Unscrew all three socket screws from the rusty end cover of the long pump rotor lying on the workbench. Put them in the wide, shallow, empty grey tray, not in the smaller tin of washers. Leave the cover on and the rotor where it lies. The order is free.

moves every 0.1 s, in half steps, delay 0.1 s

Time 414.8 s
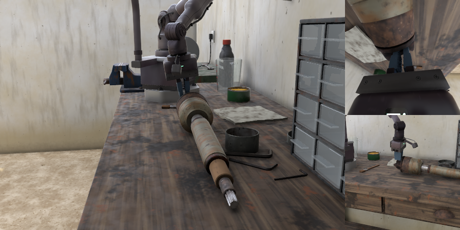C515 R507554503512599510401513493009e536466551

hold
R496502498498500504510
R498500498499500494508
R500500498502502480500
R498500500506506453500
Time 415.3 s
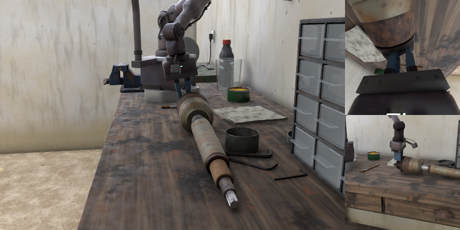C515 R507554503520597511402521494017e533466549

R498498498505506429500e401502451
R502496500505506419500e393520450
R502498500503508423500e399536455
R502500500503506442500
R504502500502504462500
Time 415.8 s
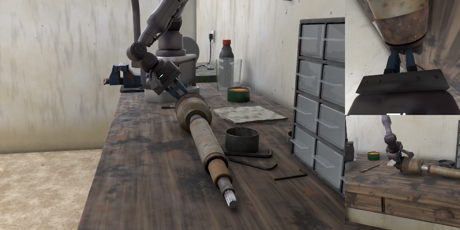C515 R507554503574567511433574502017e511469539

R504502500502502480500
hold
hold
R506502501500498502500
R506502501500498504483
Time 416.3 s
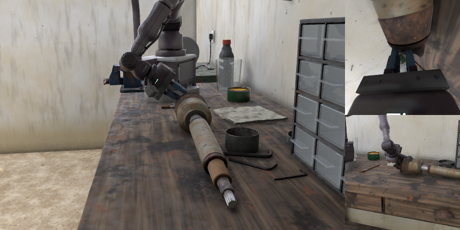C515 R506554503582556511444582503017e503474536

R504502502500498518500
R502500500497496534500
R500504500498494562500
R500502500496492585500
R502502502495490593500e634480562
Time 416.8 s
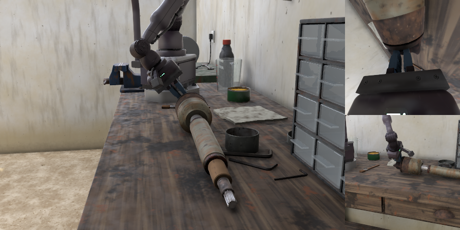C515 R506554503557581512418558499009e513468540

R502502500494490587500e630506562
R502500500495494555500
R502500500498498520500
hold
hold
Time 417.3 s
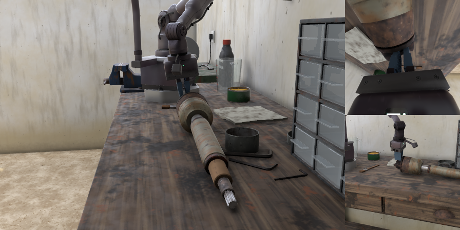C515 R507554503512599509401512493009e537466552

R498500500501500494510
R498500500502502478508
R500500500505504451500
R500496500505506429500
R502496500505506419500e391520450
